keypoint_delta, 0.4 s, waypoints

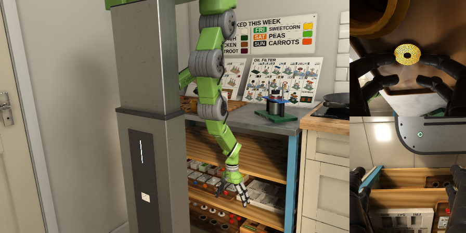R 235 733 1203, 0 100 0, -77 0 64, 126, tips 18 -74 147, 18 74 147, -18 74 147, -18 -74 147. L 177 375 1527, 16 97 -20, 77 0 64, 32, tips 18 23 131, 18 -24 130, -18 -21 130, -18 21 129. Base. Camera 1247, -1 25 97, 100 6 0

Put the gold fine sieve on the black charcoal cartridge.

R500500500i500500500 L526435485489501491513501511t500497499i500504499m500501500r500500500 B500500500
